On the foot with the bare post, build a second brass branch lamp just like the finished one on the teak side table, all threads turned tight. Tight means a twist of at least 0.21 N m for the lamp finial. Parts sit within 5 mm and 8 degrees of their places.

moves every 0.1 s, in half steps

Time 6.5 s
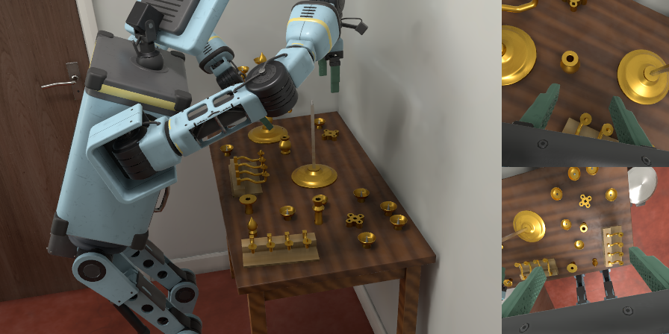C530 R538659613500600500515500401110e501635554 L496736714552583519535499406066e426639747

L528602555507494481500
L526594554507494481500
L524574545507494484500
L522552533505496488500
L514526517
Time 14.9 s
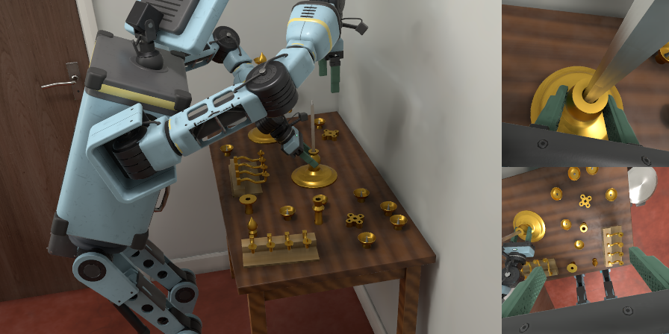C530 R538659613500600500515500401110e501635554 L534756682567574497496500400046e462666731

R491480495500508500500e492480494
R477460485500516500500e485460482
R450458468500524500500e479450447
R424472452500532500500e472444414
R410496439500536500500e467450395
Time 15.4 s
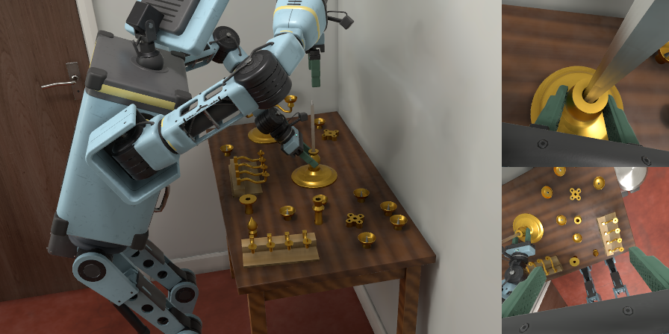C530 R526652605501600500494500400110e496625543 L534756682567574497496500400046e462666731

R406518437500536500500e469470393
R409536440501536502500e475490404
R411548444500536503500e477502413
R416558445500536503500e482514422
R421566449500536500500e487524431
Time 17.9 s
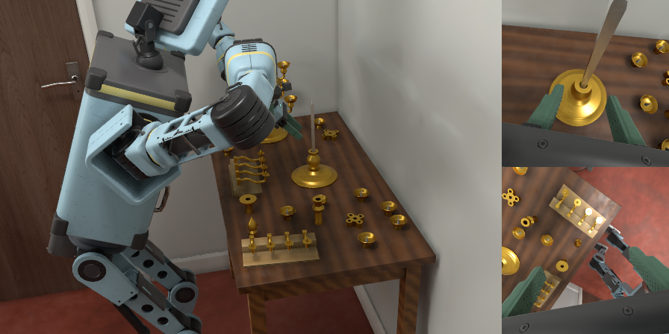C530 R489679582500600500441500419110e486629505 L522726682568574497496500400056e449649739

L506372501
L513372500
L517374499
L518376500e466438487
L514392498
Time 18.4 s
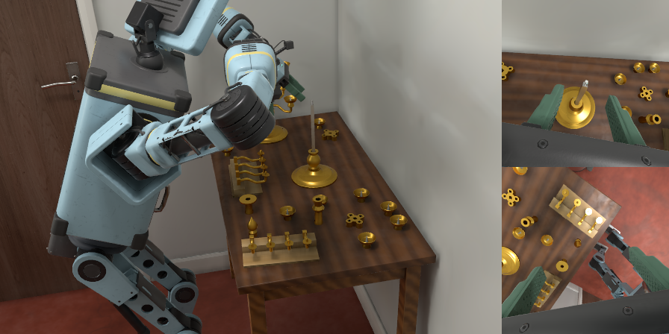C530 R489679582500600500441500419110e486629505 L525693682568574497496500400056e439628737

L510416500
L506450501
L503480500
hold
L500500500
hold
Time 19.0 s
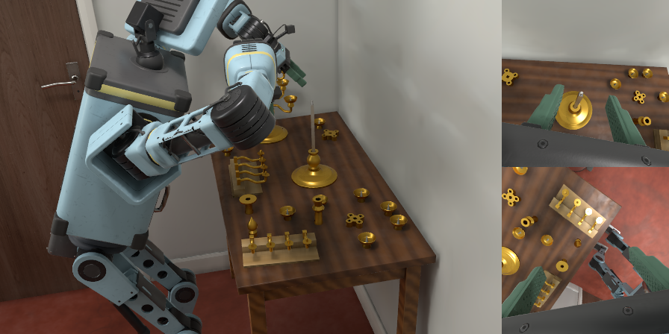C530 R489679582500600500441500419110e486629505 L526683682567574497496500400056e435623736

L500498503
L505492512497494497500
L511482532491486492500e481500508
L515468555484478487500e465500514
L517454577479470481500e453500518
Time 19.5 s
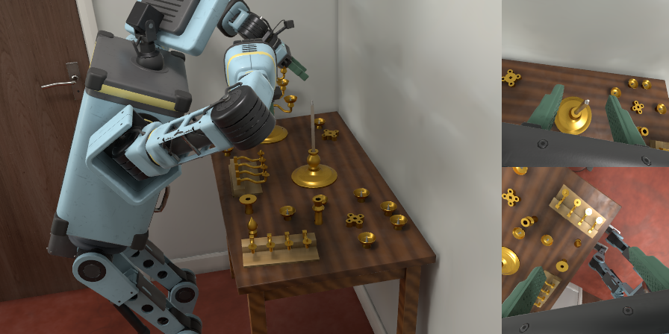C530 R489679582500600500441500419110e486629505 L528680689571570499505494400056e431623737

L517444595472462476500e445506522
L514438611467458473500e437510524
L509436620463456471500e432516525
R500500500 L501436624459458466500e434524524
L494442624456460466500e434530524
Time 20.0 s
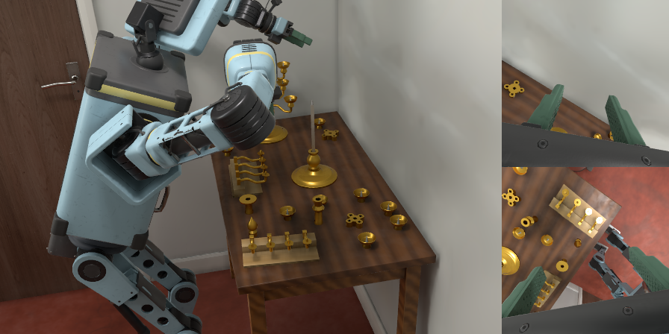C530 R489679582500600500441500419110e486629505 L531665715584554508532462413056e415627744

L488450617455464467500e440536521
L486460605456468469500e449538519
L485472591459472472500e457540517
L486478577464478475500e466540515
L489486559471484480500e473534512
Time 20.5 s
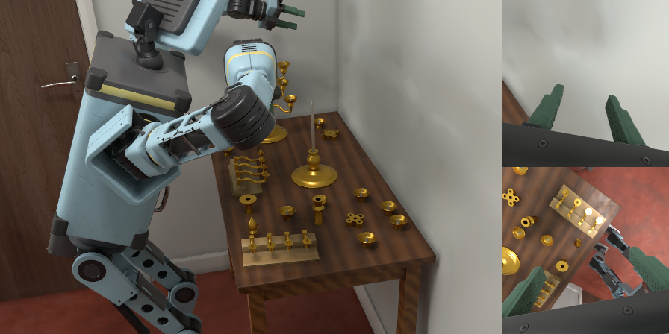C530 R489679582500600500441500419110e486629505 L528653744593533516537421451056e401637749

L492492543479488484500e484526508
L495496525487492490500e491518505
Le494508502
L500500503
L500500500500500500500
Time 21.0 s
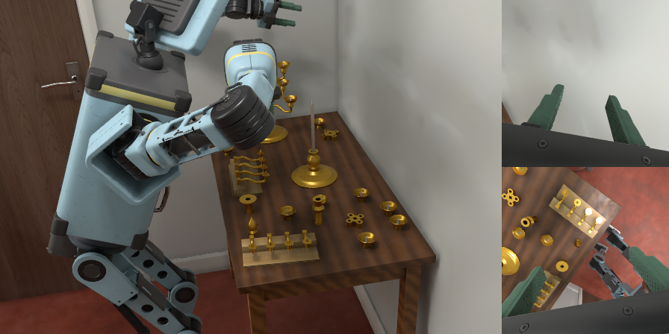C530 R489679582500600500441500419110e486629505 L527652751594528518533413463056e399641750

L500502500
hold
hold
L499496498499500498500
L497492497497500497500
L496488493496500498500
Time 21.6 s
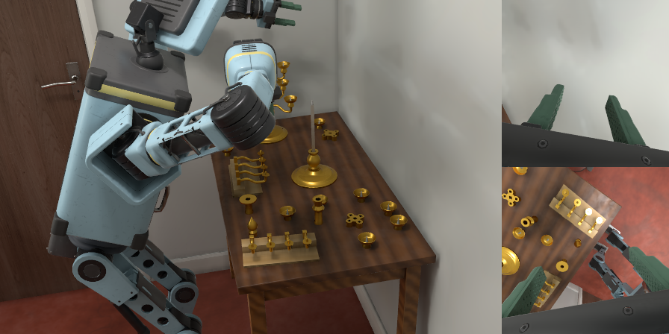C530 R489679582500600500441500419110e486629505 L527651751595527518532413464056e399641751

L497484490495502497500
L494478487493502495500
L493476485492502494500
L490470482491502492500
L489464478488504492500
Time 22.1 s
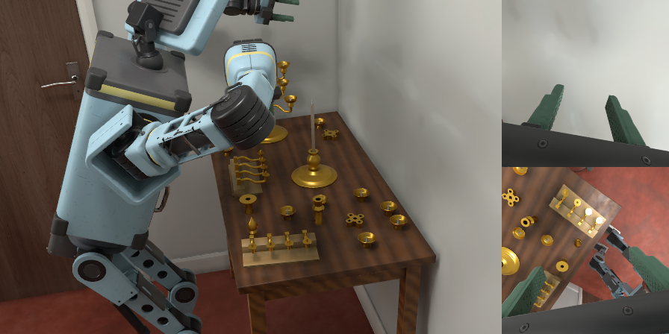C530 R489679582500600500441500419110e486629505 L525645747596524514527409469056e397643751

L488460473487504490500e489502499
L486458470487504490500
L483454467485506489500
L479448465484508487500
L475446461484508487500
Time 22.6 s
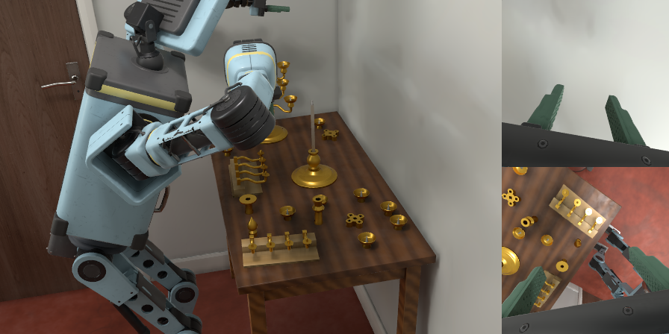C530 R489679582500600500441500419110e486629505 L520633739599516507517403481056e394645751

L473444455484508487500e488512502
L469442450483512488500e487508500
L465440448481514487500e488514502
L461440444483514486500
L457440442483516486500
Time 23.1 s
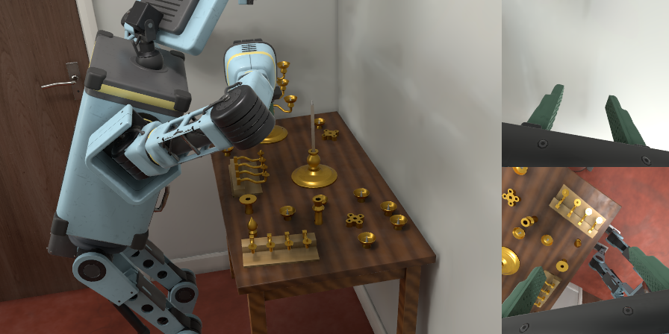C530 R489679582500600500441500419110e486629505 L511618725600504495504400496056e391649752

L452440436484518487500e497520503
L445440431484520487500e493514501
L440440428484520487500e497516503
L435442424487522487500e501520504
L430448423490524488500e505518503
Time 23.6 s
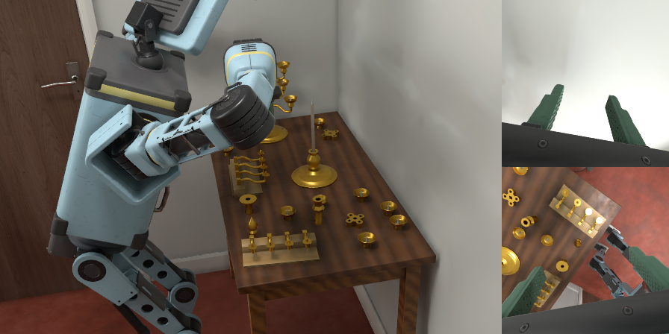C530 R489679582500600500441500419110e486629505 L495602707597491477493401511056e391654753

L426452421490526488500e508520504
L419456419491526489500e511516504
L415464417495528491500
L408470415498528491500
L407478416500528490500e522514505
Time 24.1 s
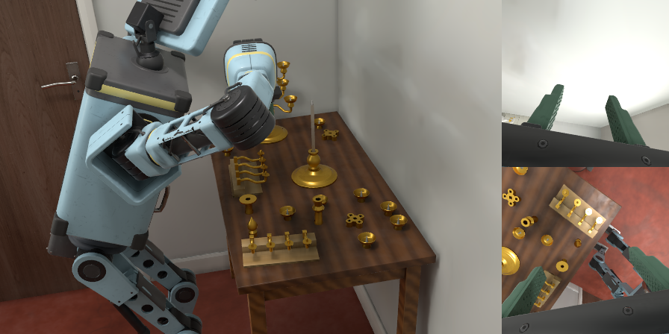C530 R489679582500600500441500419110e486629505 L473592686587481455488403519056e393658753

L413486427507522489500e535516505
Re498496501 L437488461517506486500e562516506
L472484507523486481500e588516505
L498478541522474479500e597516500
L504472554517470480500e599510493
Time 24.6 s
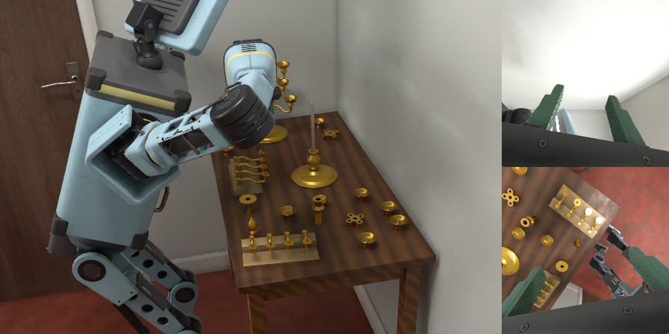C530 R489679582500600500441500419110e486628505 L459587680585475453474404505056e410662754

L502466553510476484500e603504487
L500458541500492487500e604500478
L501452530491508489500e600502474
L504448523487518490500e597498466
L510454518488522492500e596498459
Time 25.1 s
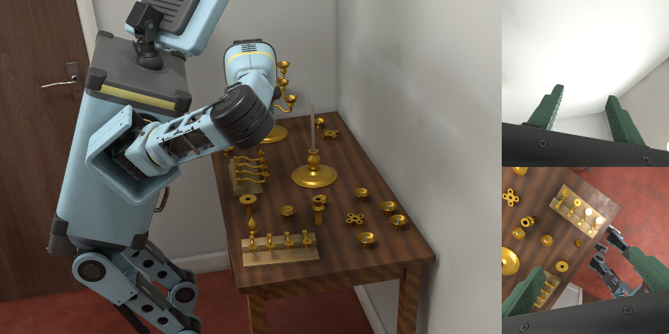C530 R489679582500600500441500419110e486629505 L459576690582464456462408505056e437662748

L513456515488522492500e589494454
L517462512488522495500e584494451
L522466508489522496500e577488446
L524470504490522498500e572486443
L528474500492522499500e568490441
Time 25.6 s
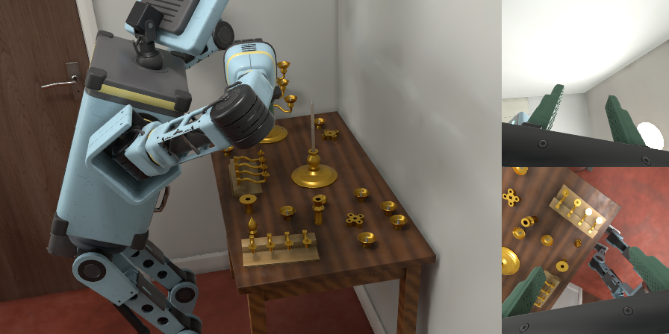C530 R489679582500600500441500419110e486628505 L464566693570456444461411522056e459660734

L532478494494522499500e563486438
L532480489494522499500e557488437
L533480483496522501500e553482432
L535484479497522503500e546484436
L534486475497522503500e540484436
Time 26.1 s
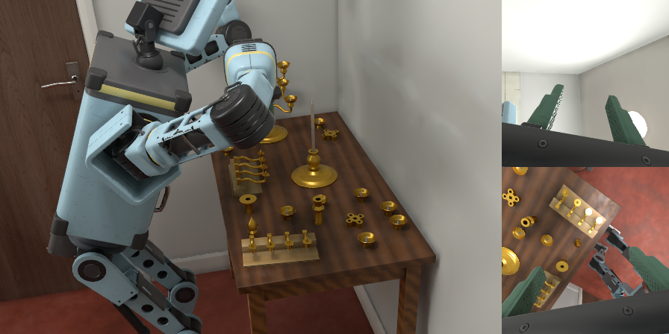C530 R489679582500600500441500419110e486628505 L472560690557454432467411533056e473656716

L534488472497520503500e536486437
L531488469500520503500e530482439
L529492466501520502500e525486443
L527492464501518502500e522488445
L526494465501516502500e519488445
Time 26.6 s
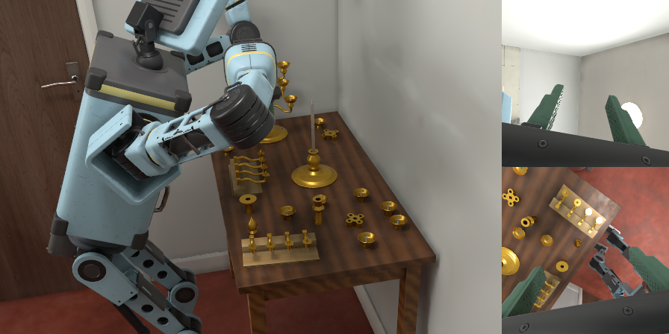C530 R489679582500600500441500419110e486629505 L480557681544455423476411539056e481652700

L522494464503516503500e514486452
L519496463503514503500e511488457
L519498466503514503500e509492461
L514498470501512502500e508492462
L514498473501510502500e506492466
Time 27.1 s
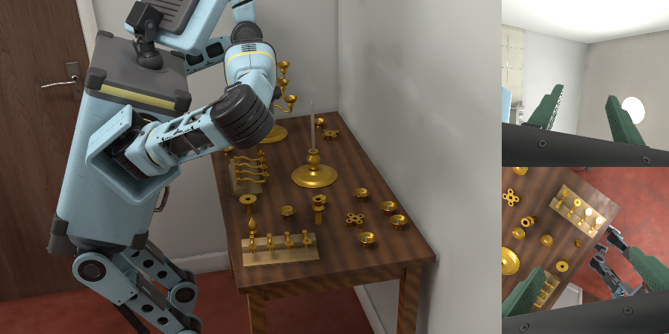C530 R489679582500600500441500419110e486628505 L485556672534457416483410539056e484649688

L511498475501508502500e504492473
L506498479501508502500e503496479
L504500483501506502500e503500485
L505500488e501496489
L502498493502502499500e501498492
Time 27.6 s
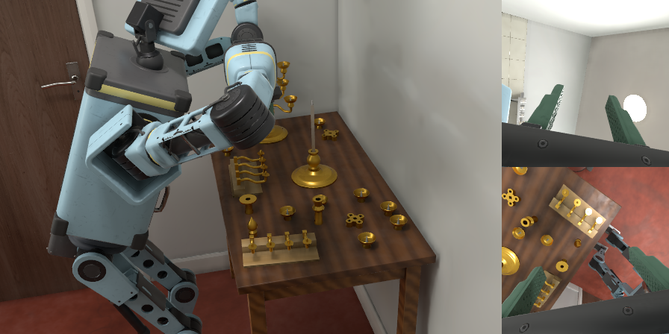C530 R489679582500600500441500419110e486628505 L487555667530459414487409539056e485648682

Le500498497
hold
hold
hold
L518496516506492498500
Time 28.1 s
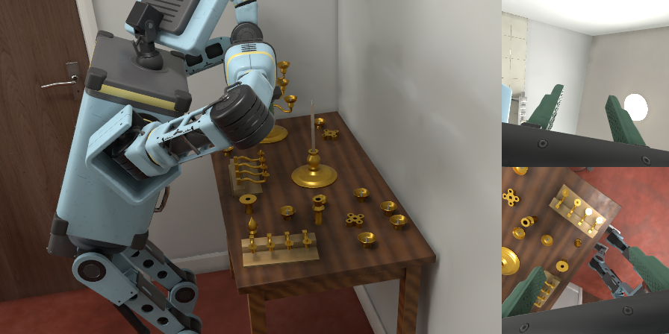C530 R489679582500600500441500419110e486628505 L487555667529459413487409539056e485648682

L539496535513484494500
L557526556521474491500
L569564567526468491520
L573592569529466491500
L568602563530466493500e487574568
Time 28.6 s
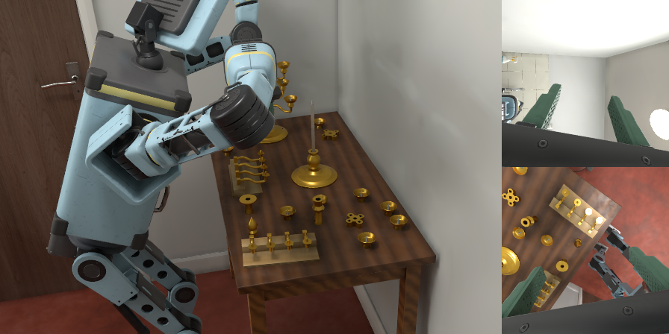C530 R489679582500600500441500419110e486628505 L503566680547473416473405516070e483653695

L562610555530466496500
L556614555532466497500e476584562
L552618550533466499500e469588560
L550620547531466500500
L548624546531466503500
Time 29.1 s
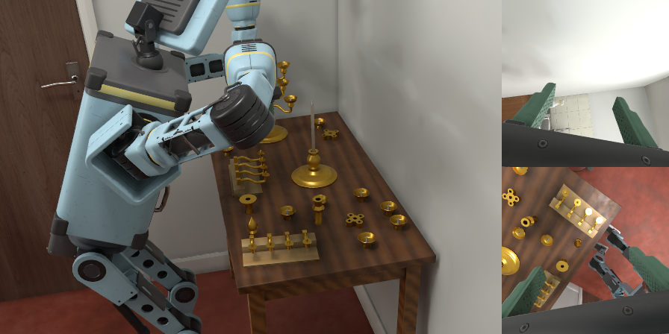C530 R489679582500600500441500419110e486628505 L519597694572493431471407479076e476676711

L544624544531466506500
L540624545530466508500
L539626543532466510500
L536628543530466511500e456578510
L533628540529466513500
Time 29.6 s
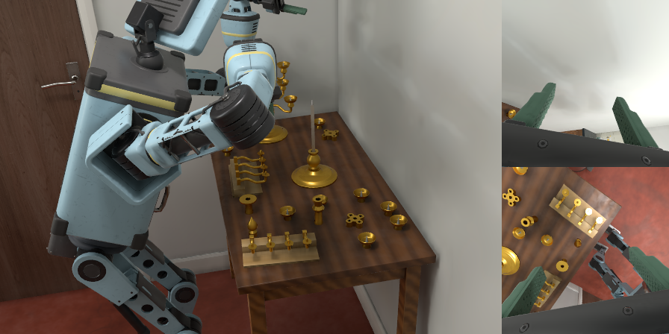C530 R489679582500600500441500419110e486628505 L530630706590514458488416447076e465698717

L532628538528466515500
L530628540527466517500
L528630539525466518500
L525630539524466519500
L524630538524466522500
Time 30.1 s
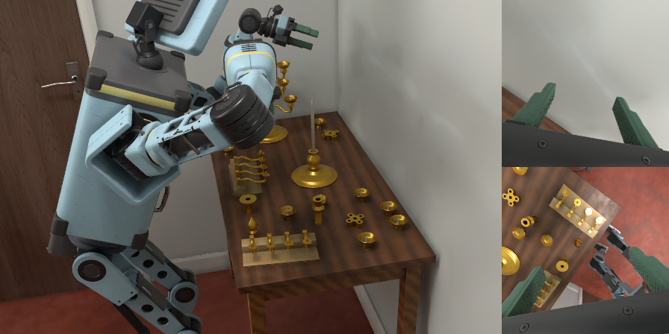C530 R489679582500600500441500419110e486628505 L539665716594534494520432429076e451715718

L522628536522466523500
L519630536522466523500e474540478
L518630534520466525500e485542463
L517632533517464527500
L514630533515464527500
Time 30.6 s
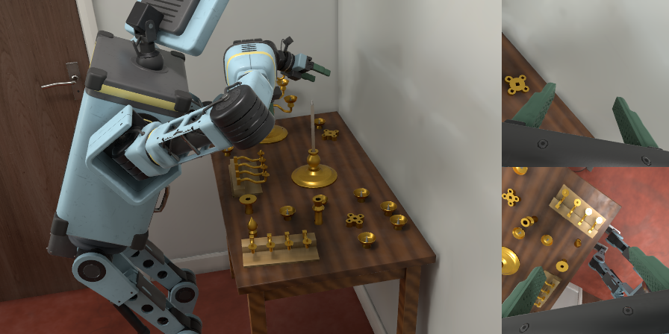C530 R489679582500600500441500419110e486629505 L544696725583550526552452429076e445726712

L511630532513466528500
L511630532511466529500
L510630531511466529500
L509628529509466529500
L509622529506466529500
